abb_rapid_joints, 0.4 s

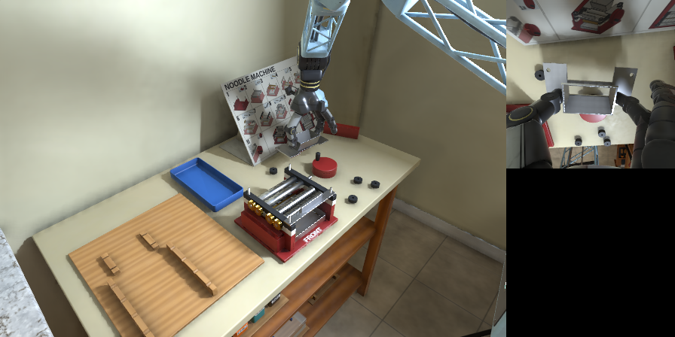R joints 0 59 -38 88 45 48 52, 741 -313 102, 1 0 -100, -29 -96 0, 84, tips 0 -57 176, 30 108 170, 0 50 178, -30 108 170. Torso joints 647. Base. Camera 275 586 697, 50 -64 -59, -80 -60 -3
MoveAbsJ [0.5,59.2,-37.5,88.4,44.9,47.7,51.6], vmax, fine, tool0;
g_MoveTo 84.0;
Set_thumb [0.0,-57.4,175.9];
Set_index [30.3,107.6,169.7];
Set_middle [0.0,49.8,177.9];
Set_ring [-30.3,107.5,169.8];
Set_torso [647.3];
Set_base [0.0,0.0,0.0];

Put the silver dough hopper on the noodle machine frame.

MoveAbsJ [-8.9,51.0,-39.6,98.8,43.4,46.6,53.4], vmax, fine, tool0;
g_MoveTo 69.5;
Set_thumb [0.0,-39.8,174.9];
Set_index [30.3,97.6,175.0];
Set_middle [0.0,24.0,173.9];
Set_ring [-30.3,98.6,175.1];
Set_torso [646.0];
Set_base [0.1,0.0,0.0];
